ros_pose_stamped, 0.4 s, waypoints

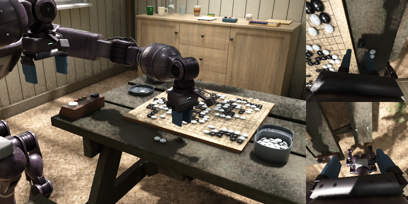R 650 -26 255, 0 0 -100, 0 -100 0, 94. L 926 264 69, -1 -1 -100, -33 -94 2, 30. Camera 1337 -560 512, -50 78 -38, 84 54 1
right_pose: {position: {x: 0.6500, y: -0.0263, z: 0.2554}, orientation: {x: 1.000, y: 0.000, z: 0.000, w: 0.000}}
right_gripper: {position: 0.0940}
left_pose: {position: {x: 0.9262, y: 0.2644, z: 0.0690}, orientation: {x: 0.986, y: -0.168, z: -0.005, w: 0.008}}
left_gripper: {position: 0.0305}

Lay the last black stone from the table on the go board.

right_pose: {position: {x: 0.6500, y: -0.0265, z: 0.2554}, orientation: {x: 1.000, y: 0.000, z: 0.000, w: 0.000}}
left_pose: {position: {x: 0.9358, y: 0.2432, z: 0.0525}, orientation: {x: 0.986, y: -0.168, z: -0.003, w: 0.008}}
